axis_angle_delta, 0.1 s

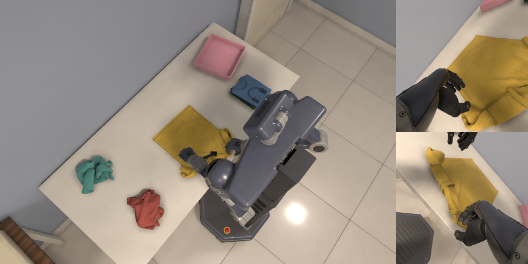R 180 -92 20, -5 -1 -100, 95 31 -5, 21, tips 15 28 124, 21 65 126, 4 65 125, -12 65 122, -27 67 109. L 324 120 99, 0 0 -100, -95 31 0, 36, tips 15 -21 124, 21 -72 126, 4 -72 125, -12 -73 122, -28 -75 109. Base. Camera -60 551 1747, 25 -32 -91, -75 -66 2

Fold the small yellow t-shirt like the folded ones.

right position: 0.0 -0.1 0.4; rotation: -0.17 0.70 -0.69 0.4; gripper: 2.3; thumb: 0.0 -0.2 0.0; index: 0.0 0.2 0.0; middle: 0.0 0.2 0.0; ring: 0.0 0.2 0.0; little: 0.0 0.3 0.0
left position: 0.0 0.0 0.0; gripper: 3.6; thumb: 0.0 0.0 0.0; index: 0.0 0.0 0.0; middle: 0.0 0.0 0.0; ring: 0.0 0.0 0.0; little: 0.0 0.0 0.0
base: 0.0 0.0 0.0
